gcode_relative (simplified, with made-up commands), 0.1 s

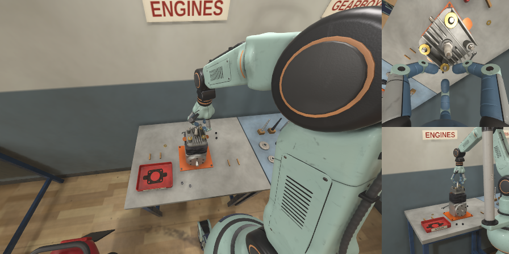R 448 88 264, 0 0 -100, 96 28 0, 30, tips 0 -23 133, 20 12 133, -20 11 132. Base. Head -8 50. Camera 47 199 744, 64 -9 -77, -14 -99 0

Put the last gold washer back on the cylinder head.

G91 G1 X2.4 Y7.2 Z12.2 A-0.2 B0.3 C-0.8 S30.4
